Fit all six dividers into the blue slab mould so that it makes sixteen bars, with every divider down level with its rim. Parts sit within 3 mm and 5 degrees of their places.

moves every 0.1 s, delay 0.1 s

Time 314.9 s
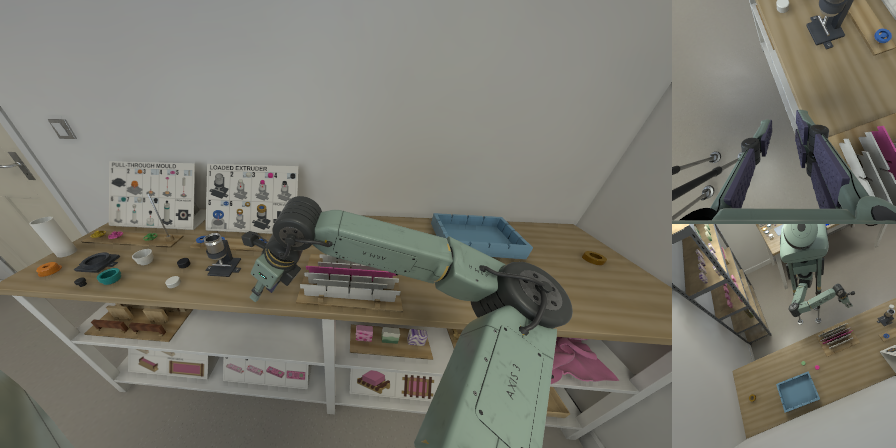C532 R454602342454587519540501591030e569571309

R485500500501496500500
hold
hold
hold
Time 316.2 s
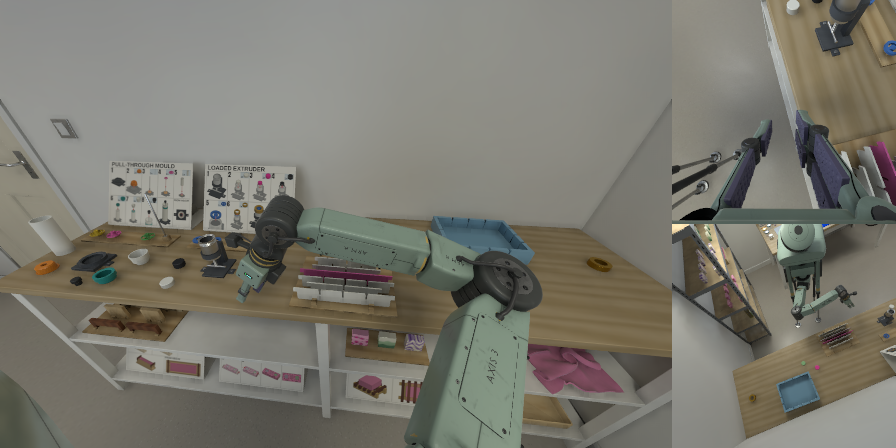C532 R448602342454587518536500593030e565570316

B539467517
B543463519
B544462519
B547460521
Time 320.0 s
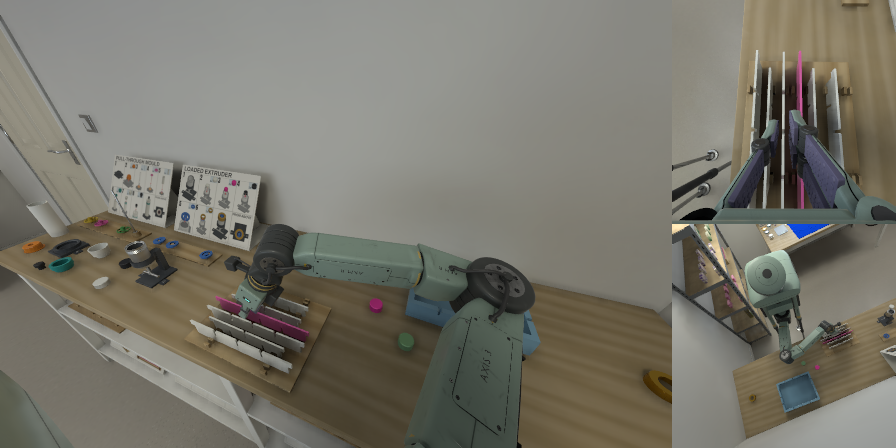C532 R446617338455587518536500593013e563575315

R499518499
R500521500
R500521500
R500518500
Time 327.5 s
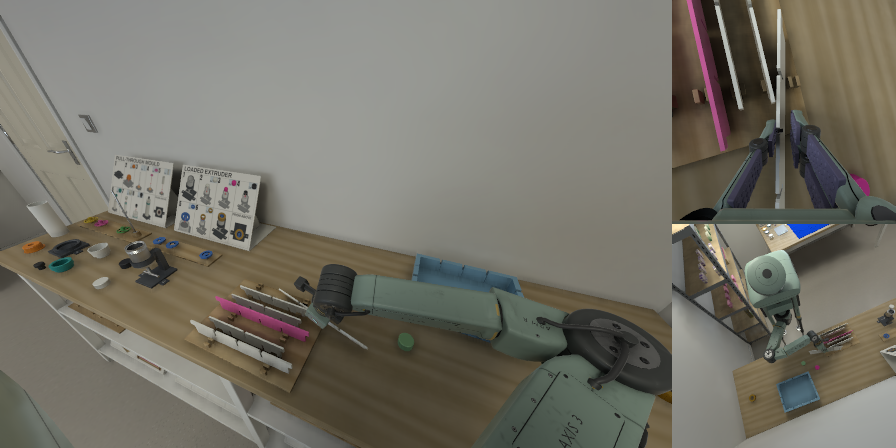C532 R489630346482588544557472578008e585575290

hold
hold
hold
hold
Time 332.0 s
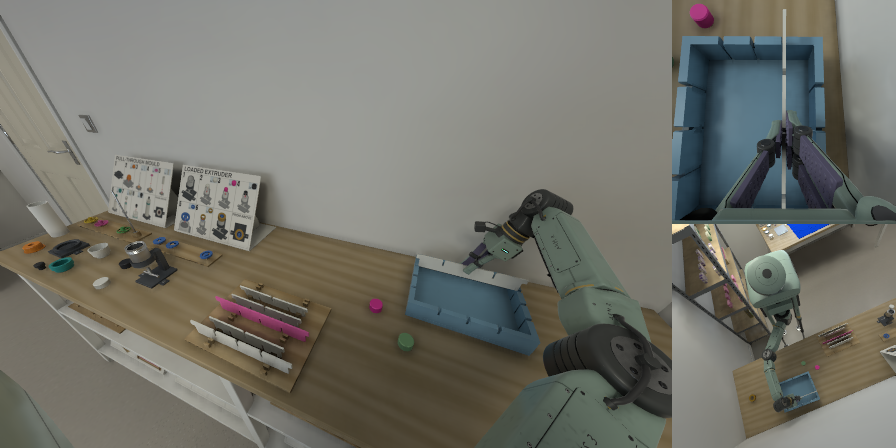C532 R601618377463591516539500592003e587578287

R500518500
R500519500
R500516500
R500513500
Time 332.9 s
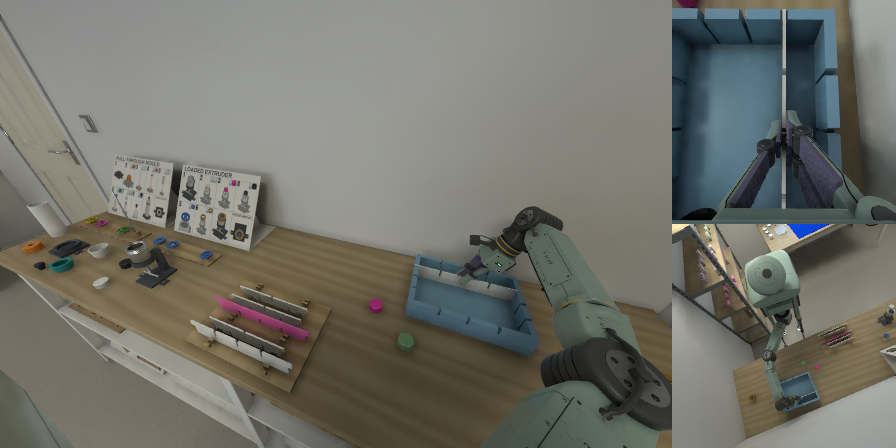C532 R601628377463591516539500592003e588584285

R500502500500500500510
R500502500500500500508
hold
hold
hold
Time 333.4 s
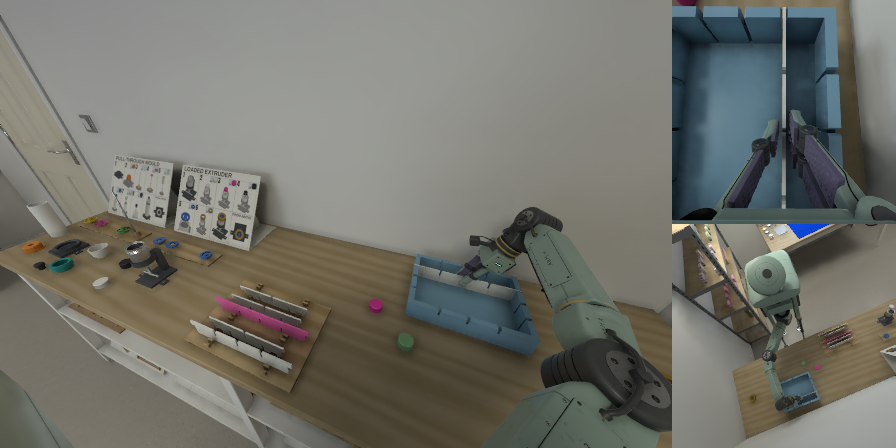C532 R601629377463591516539500592014e588585285

hold
R500494500
R500483500
R499469500
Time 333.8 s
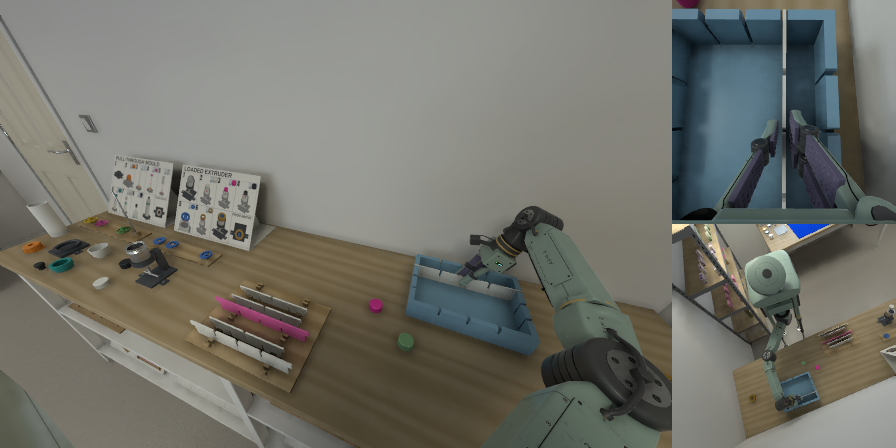C532 R601626377463591516539500592014e588583285

R496457499
R484457495500500500497
R467471490
R454485486500499501500
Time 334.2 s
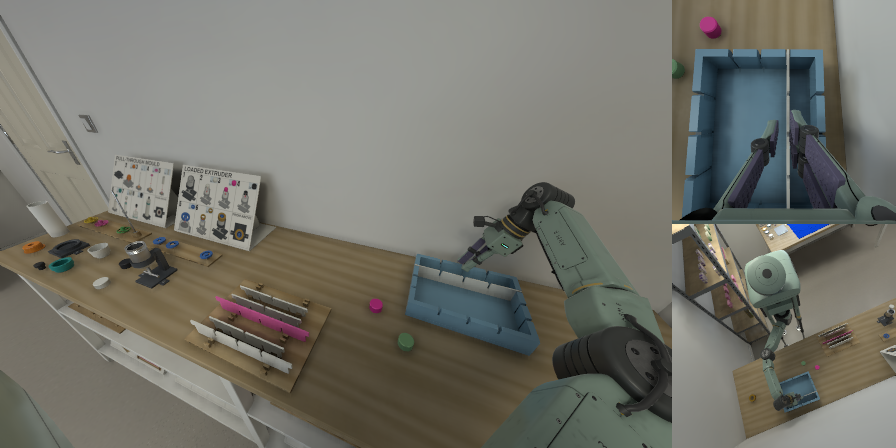C532 R596611376463592516539500592012e588577285

R449495483
R447500482
R446501483
R446501483500500502500
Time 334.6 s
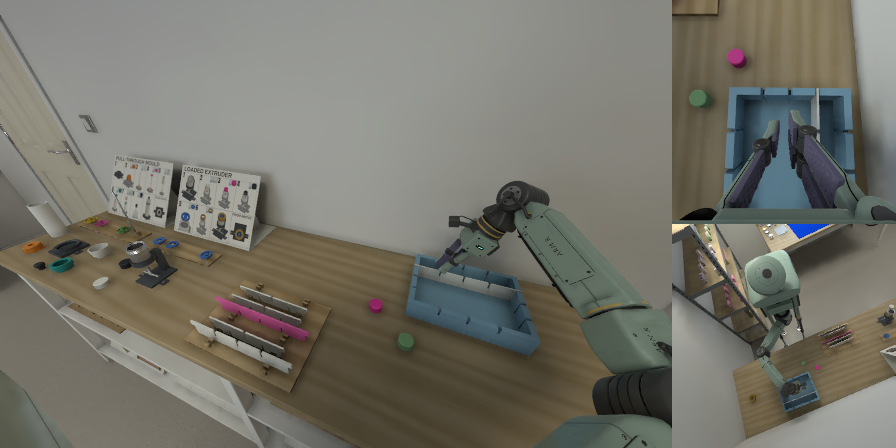C532 R571609368463592516538499592011e593579272

R447500483e504510488
R446500483
R446501483500499502500
R447501483
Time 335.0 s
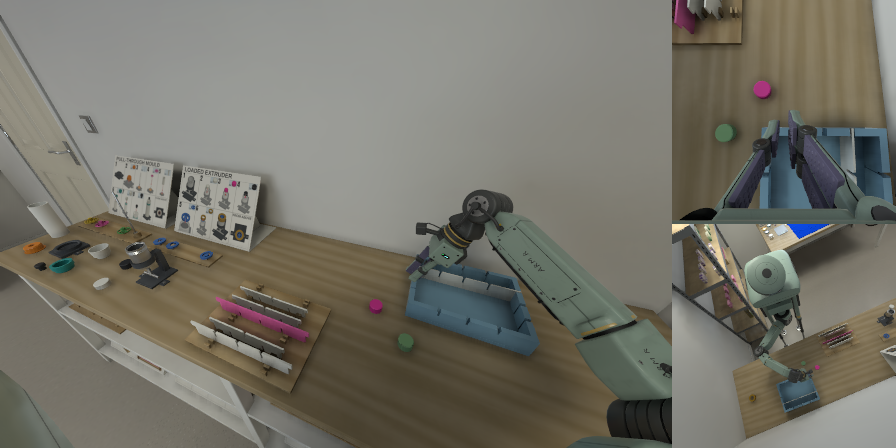C532 R551609362462591516539499592011e594582269

R446500483
R446500483
R447500483
R446500483500499502500
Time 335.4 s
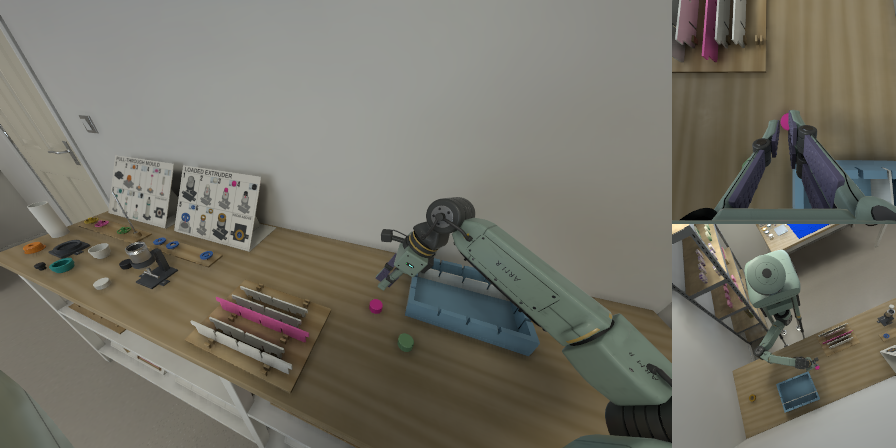C532 R526609354461591516538500592011e594581270

R446500483
R446500483
R446500483
R446500483
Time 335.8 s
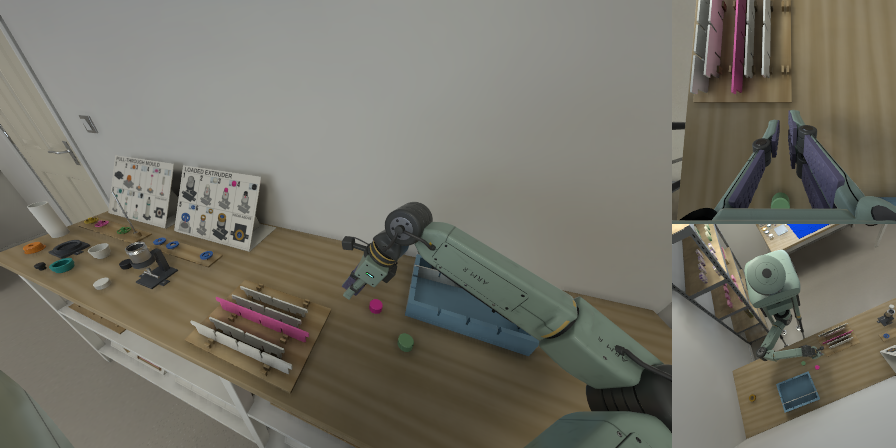C532 R503609346461590516538500593011e591578278

R448500484500500502500
R447500483
R447500483
R448500484501499501500
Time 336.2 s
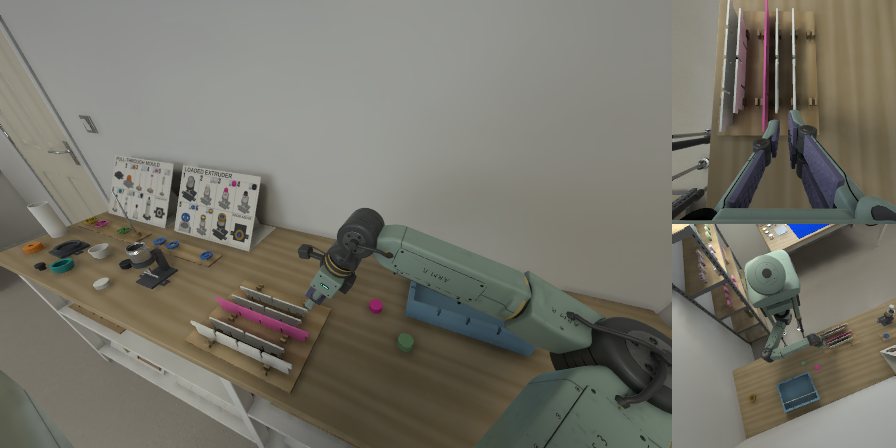C532 R480609339460590516538500593011e584572290

R446500484
R447500484
R447500483500500501500
R452500484
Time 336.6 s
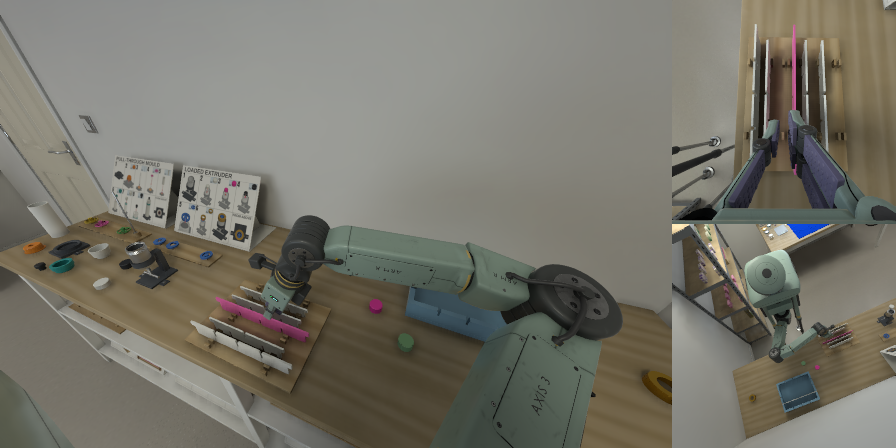C532 R458609332459590517537500593011e571563305

R458500487
R467503490
R476508493500500502500
R486512496
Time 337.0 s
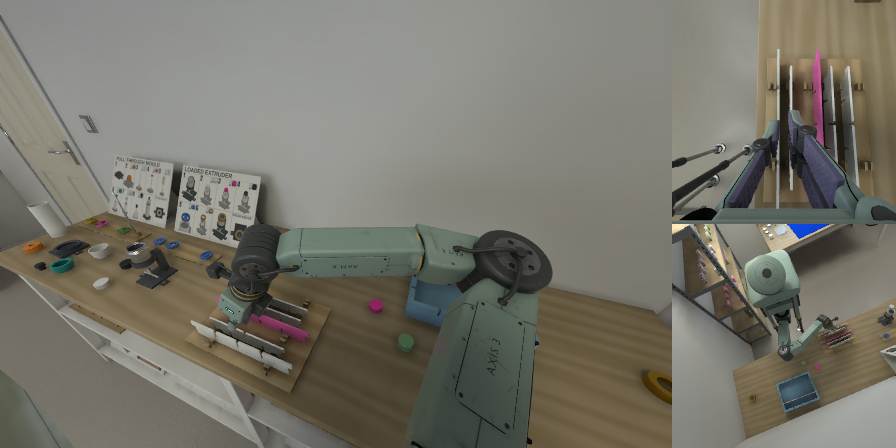C532 R444610328459590517537500593011e560559313

R494515498
R498513499
R500508500
hold
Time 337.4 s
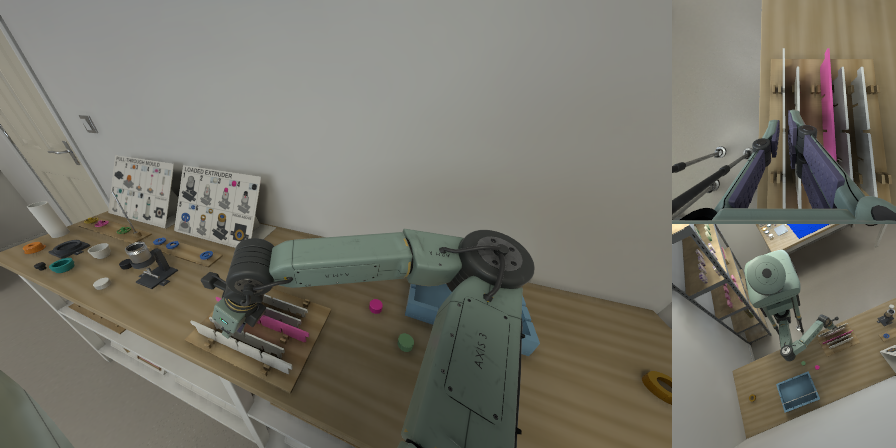C532 R441616327457589517537500593011e557561316

hold
hold
R501508499501499500500
R501515499
R501515500
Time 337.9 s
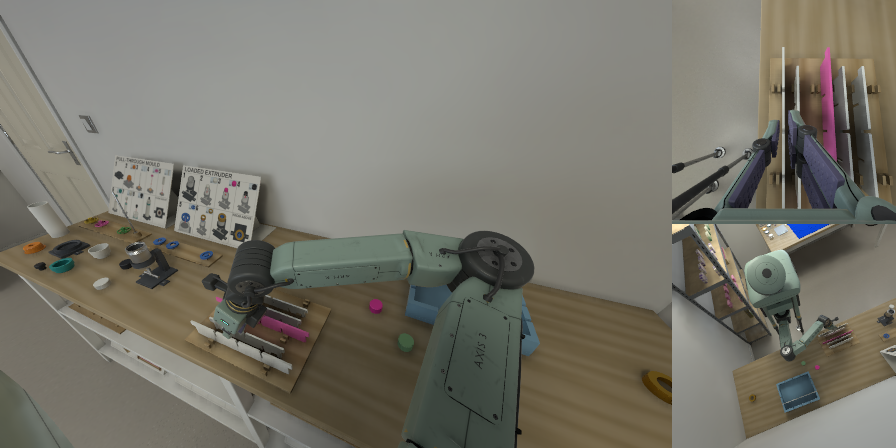C532 R441618327457589517536500593011e558562316

R500511500
R500510500
R500511500
R500513500
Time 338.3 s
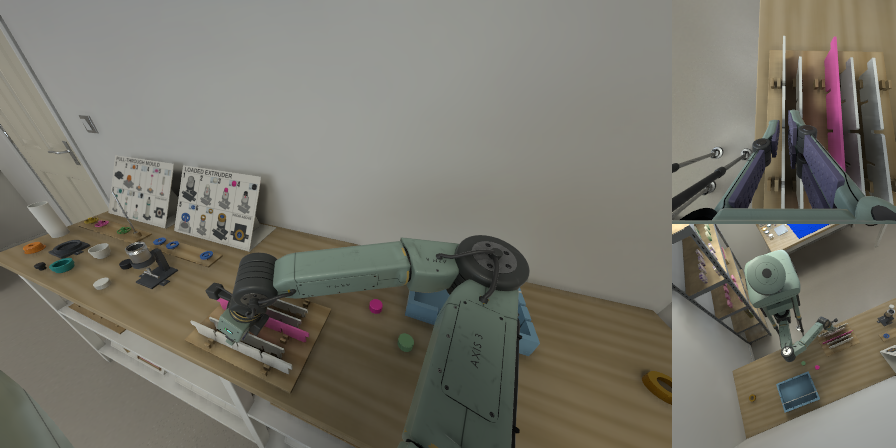C532 R441623327457589517536500593011e558564316

R500514499
R500514500
R500512500
R500507500
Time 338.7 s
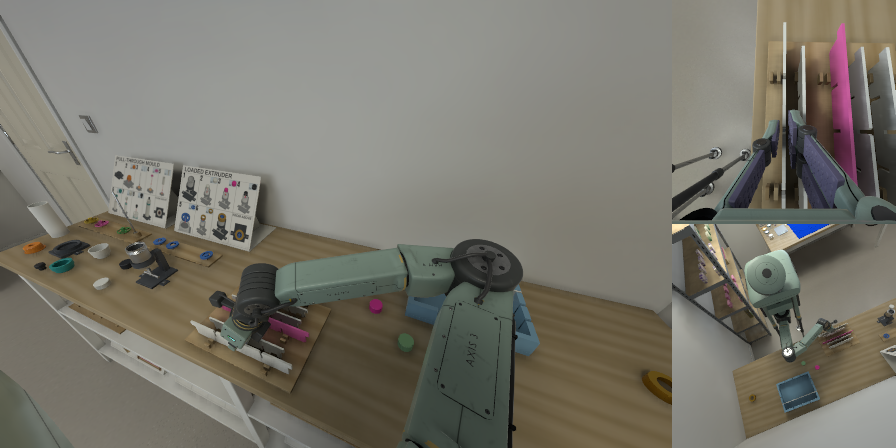C532 R441629327457589517536500593011e557567317

hold
hold
R500500500500500500489
hold
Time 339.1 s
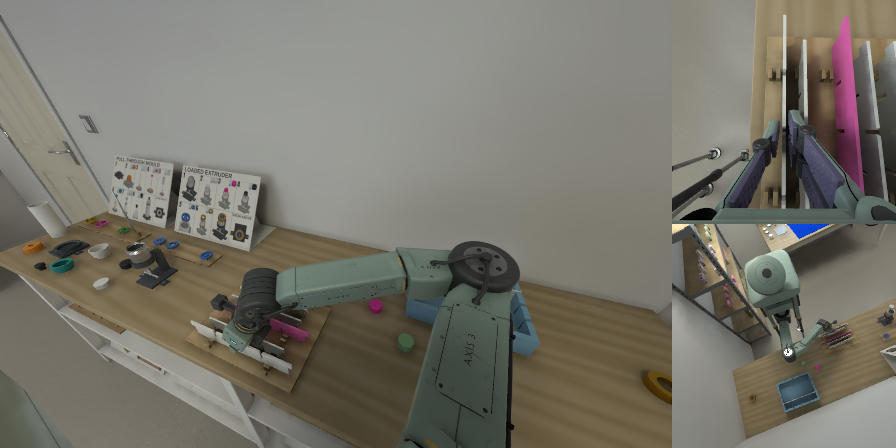C532 R441631327457589517536500593011e557567317

hold
hold
hold
hold
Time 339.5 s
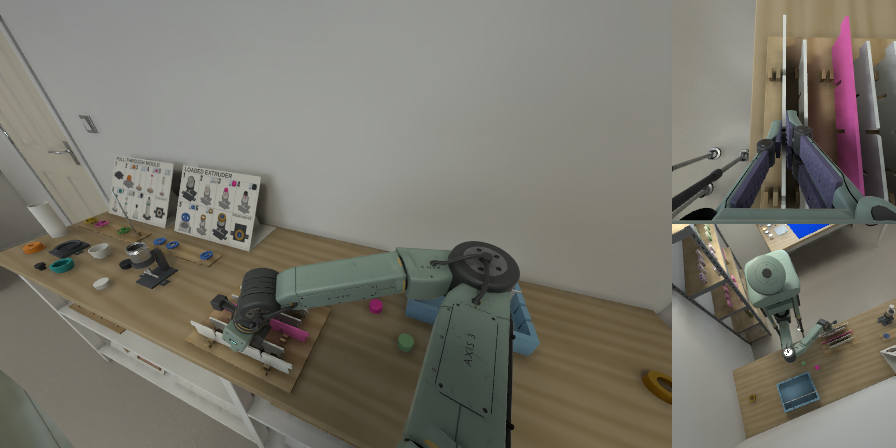C532 R441631327457589517536500593004e557567317

hold
hold
R501490500
R501478501
R501464501
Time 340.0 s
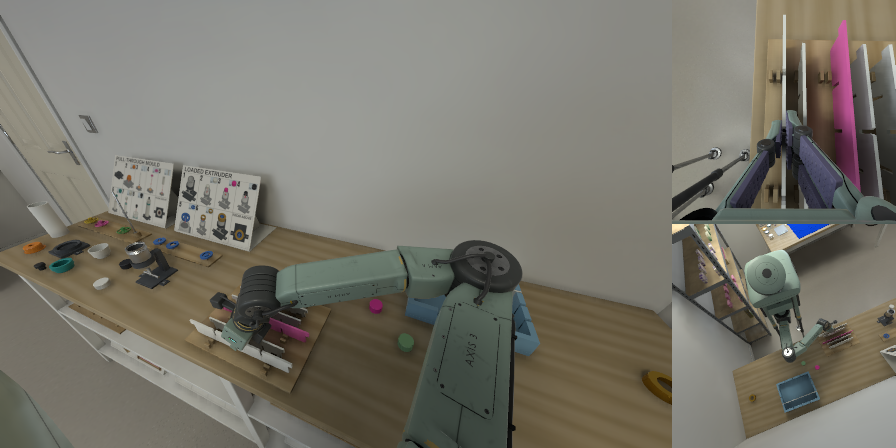C532 R441626327457589517536500593003e558565316

R503456501
R518460503
R534472506e531502475
R546485508e538515469
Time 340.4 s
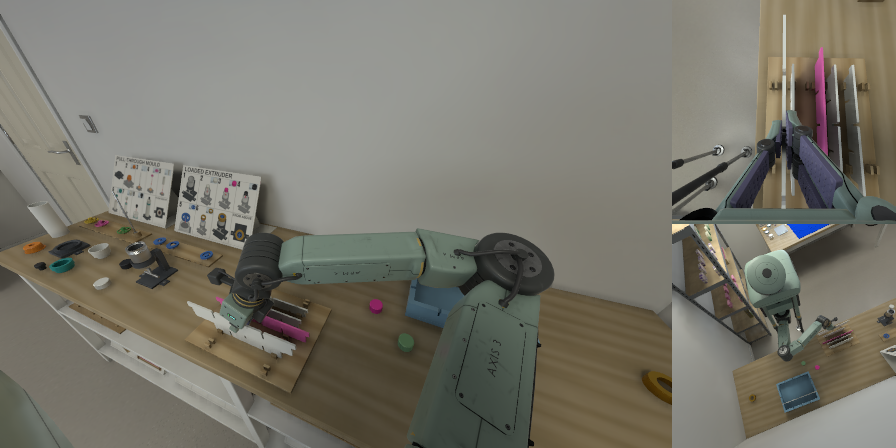C532 R449610328457589517536499593003e565561310

R552495509e540520464
R555500510
R554501509
R554501510
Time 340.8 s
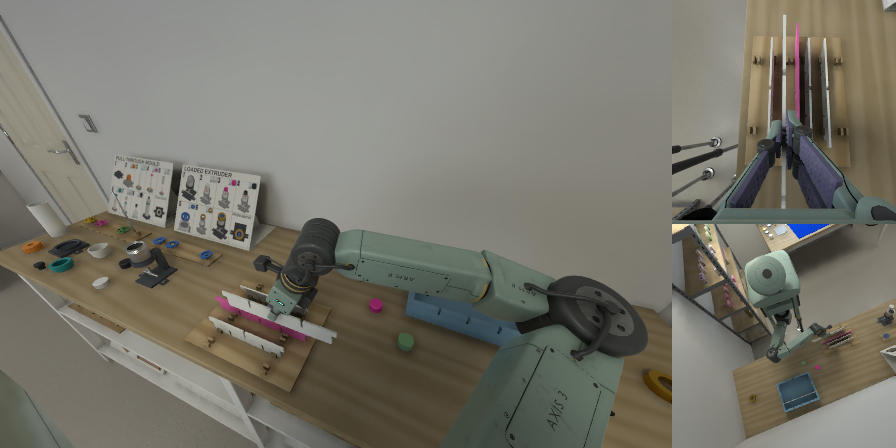C532 R469608332457588517536500593003e578567297

R554501510500501499500
R555501510
R555501510
R555501510
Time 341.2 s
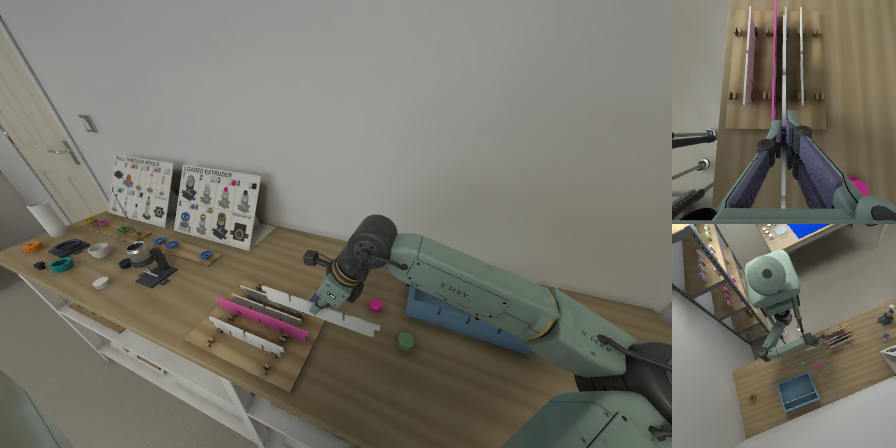C532 R491608336457589518537499593004e590575280

R554501510
R554501509
R554501509
R555500510
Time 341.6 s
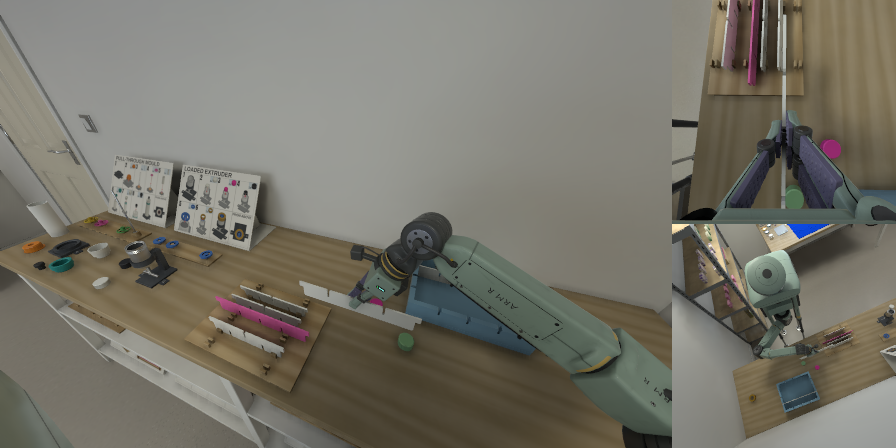C532 R515608340457589518537499593004e596582265

R554500510500501499500
R555501510
R554501510
R553501510
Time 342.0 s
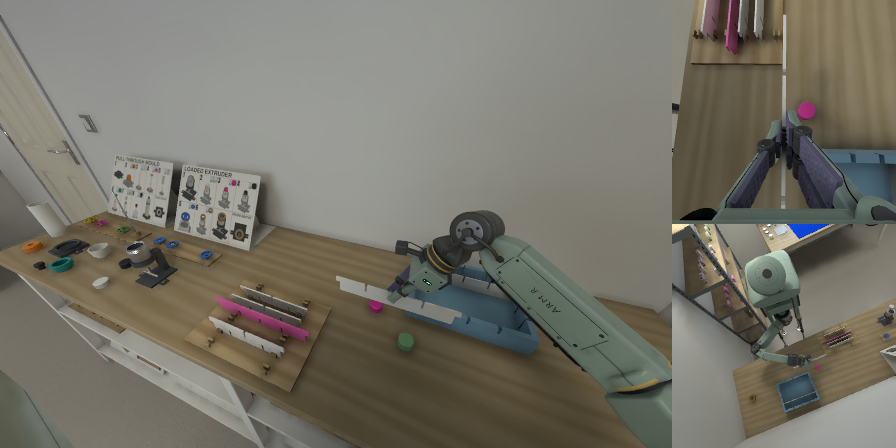C532 R538608344457589518538499593004e597585256

R553500510
R554500510500501500500
R554501510
R553501510
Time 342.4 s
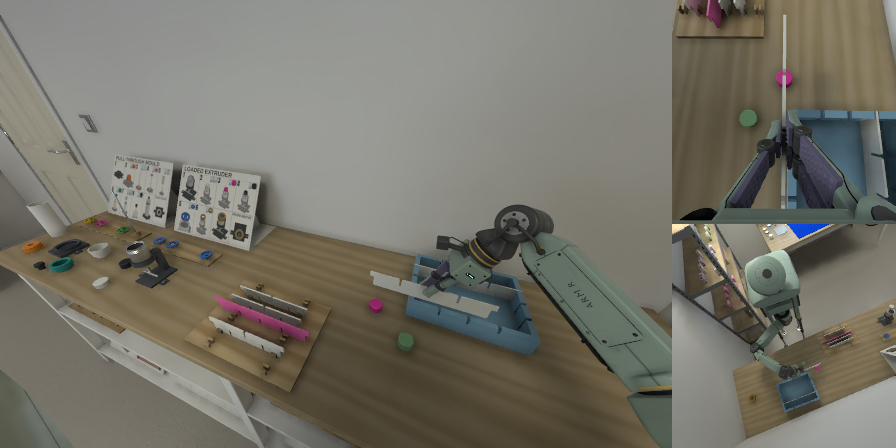C532 R561608348457588518538500593004e597586253

R553500510
R549500509
R543502508
R532506507
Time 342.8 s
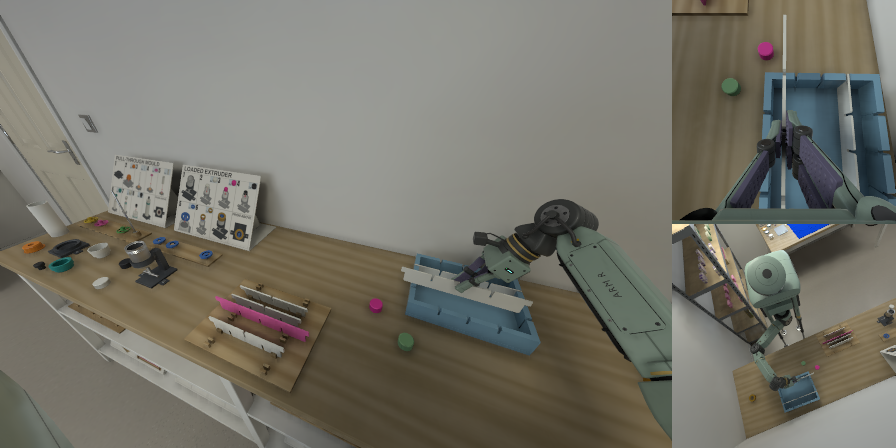C532 R585608352457588518538500593004e597584257

R523510505500501499500
R512514503
R504515501
R500510500
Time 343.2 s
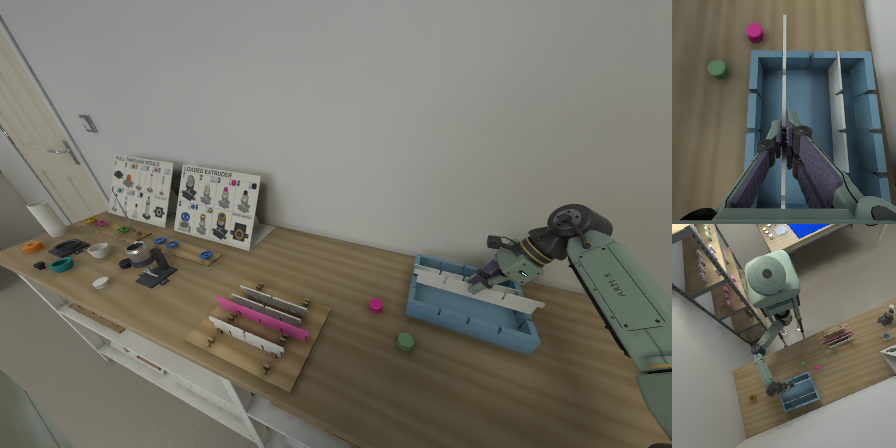C532 R591613353457589518539499592004e597586258

R500505500
hold
hold
hold
R500503500499500500500
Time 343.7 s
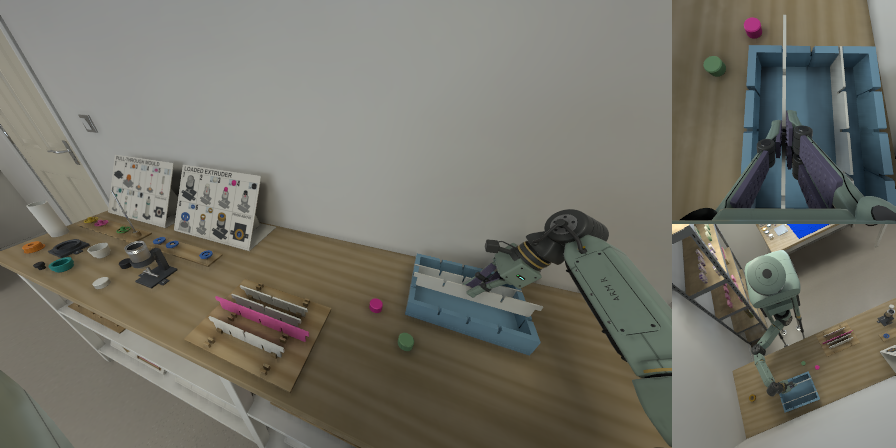C532 R591615353458589518539499592004e597587258

R500506500
R500509501499499500500
R500511500
R500514500
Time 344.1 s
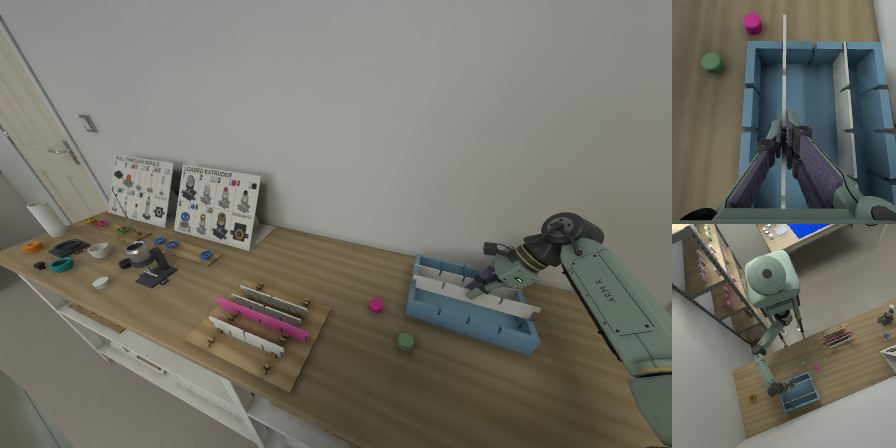C532 R591618354457589517538501592004e597588259

R500518500
R500519500
R500517500
R500514500
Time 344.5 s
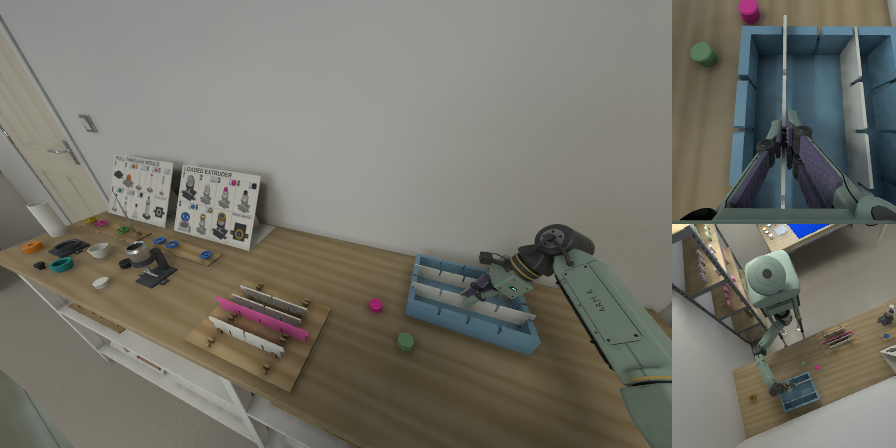C532 R591626353457589517538501592004e596592258

R500510500
R500505500
hold
hold
R500502500500500500510
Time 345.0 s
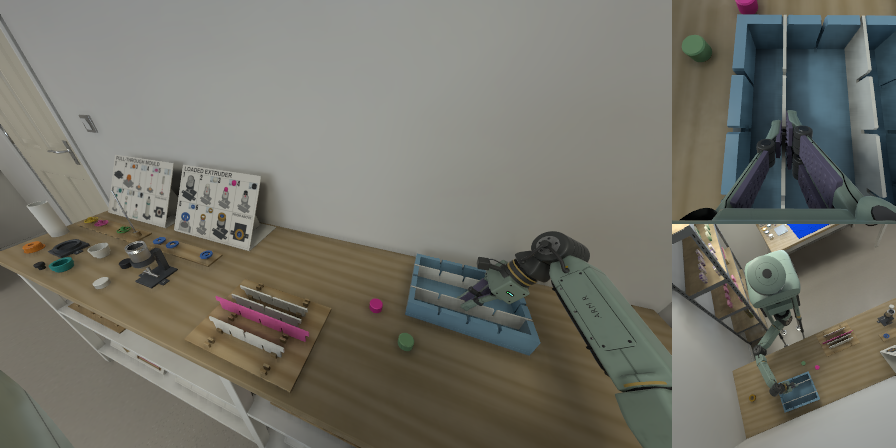C532 R591628354457589517538501592004e596594257

R500502500500500500508
hold
hold
R500499500
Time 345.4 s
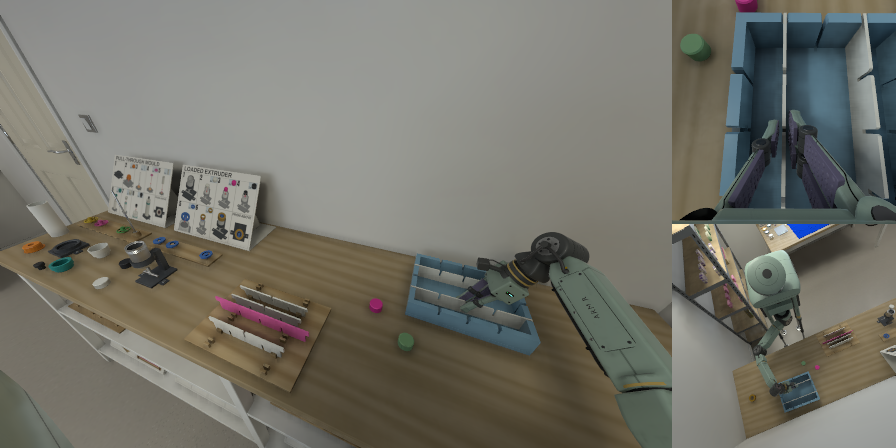C532 R591629353457589517538501592014e596594257

hold
R500493500
R500482500
R498468500
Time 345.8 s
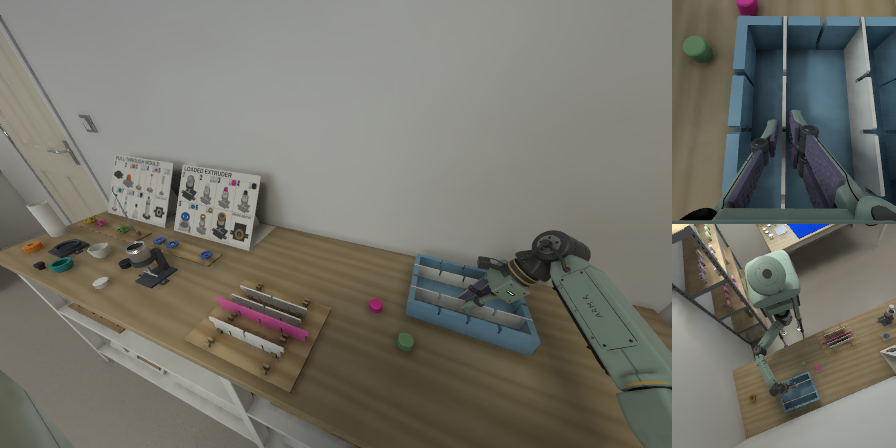C532 R591625353457589517538500592014e596592257

R495457499
R483459498500500500510
R464472495
R450487493500500501500
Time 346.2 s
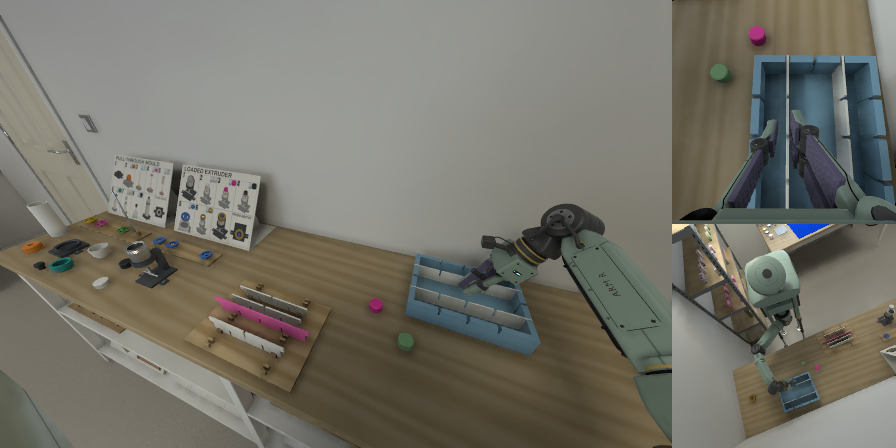C532 R583610353458589517538500592021e597585257

R445496492
R444499492
R444500492500499502500
R444500492
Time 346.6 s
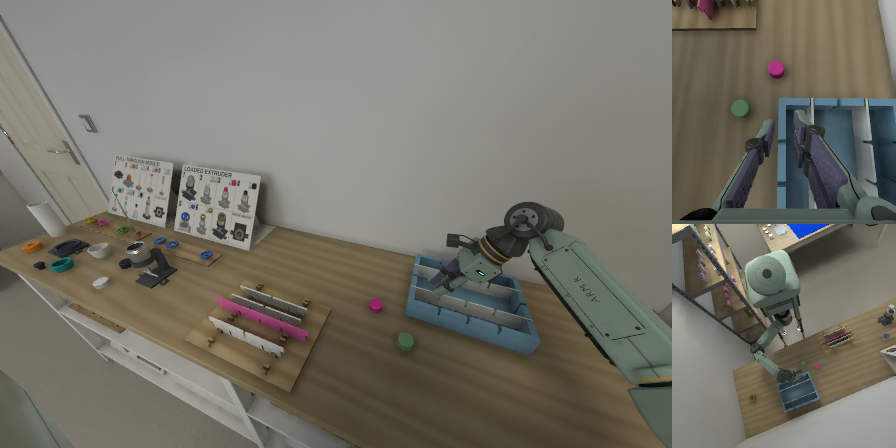C532 R559608349457589517538500592024e597586255

R444500492501500502500
R443500492501500502500
R442500492
R442501492500499502500
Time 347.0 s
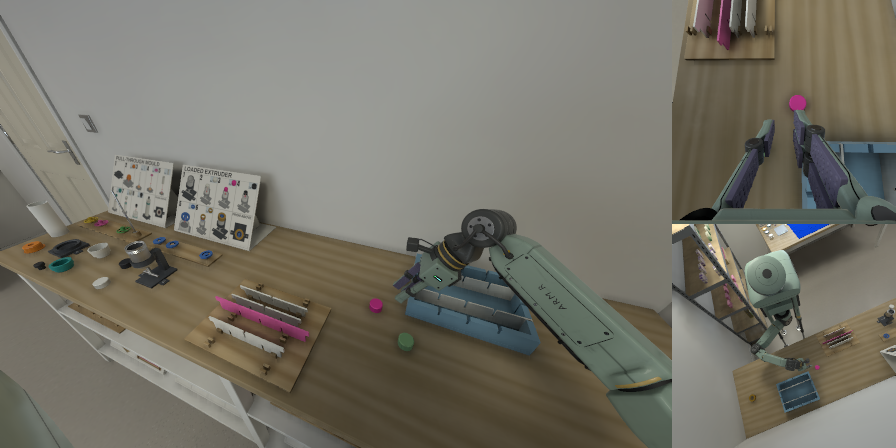C532 R538608346456588518538500592024e597586256

R444501492
R443500492
R443500492501500502500
R443500492
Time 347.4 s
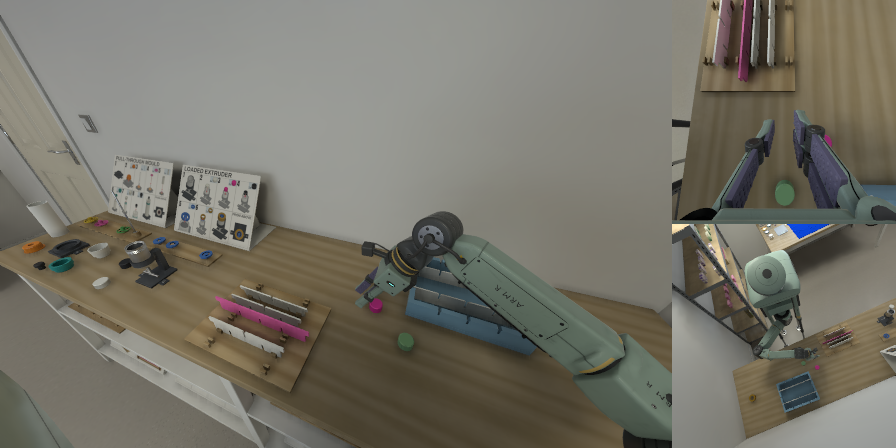C532 R511608342455587518538500593024e595583266

R444500492
R442500492
R444500493501500502500e484489537
R443500492e481491540
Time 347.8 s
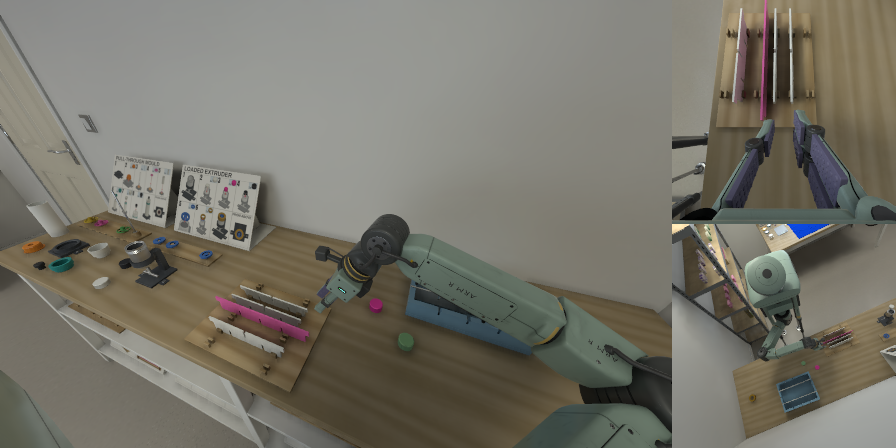C532 R486609339454587519538500593024e589577281

R444500492e476488542
R444499492500499502500e472483541
R443499492e468481541
R447499493501500502500e466484538
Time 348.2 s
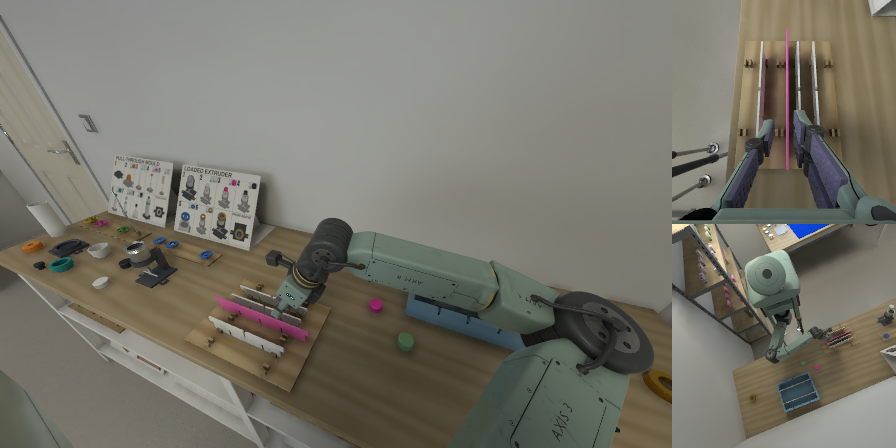C532 R465608336452586518537501593024e581572295

R454500494e467486532
R462503495
R473507497
R484512499
